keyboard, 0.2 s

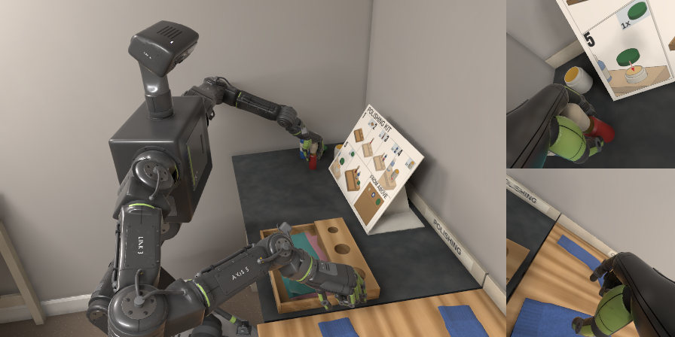R 157 735 648, 26 97 -2, 97 -26 -3, 41, tips 15 8 124, 15 85 125, 7 44 74, -10 40 66, -21 39 59. L 186 829 1470, 1 100 -1, -91 0 -43, 22, tips 15 -27 124, 21 -66 126, 3 -63 125, -13 -59 121, -28 -60 109. Base. Camera 880, -3 51 86, 100 7 0

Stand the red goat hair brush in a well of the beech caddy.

L> r12 s2 x15
